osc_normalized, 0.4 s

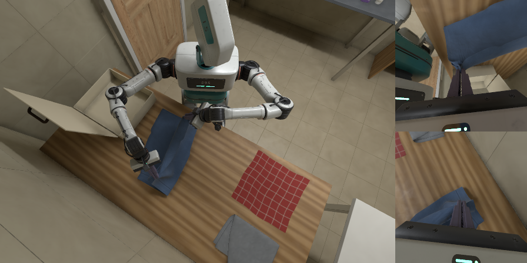R 636 -238 169, 38 18 -91, 43 -90 1, 2. L 317 -94 231, -28 -57 -77, 90 -44 0, 4. Base. Camera 714 0 1119, -33 -3 -94, -6 100 -1

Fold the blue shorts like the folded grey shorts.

[-0.082, -0.154, -0.171, 0.000, 0.000, 0.000, 0.98, -0.121, -0.234, -0.250, 0.000, 0.000, 0.000, 0.99, 0.000, 0.000, 0.000]
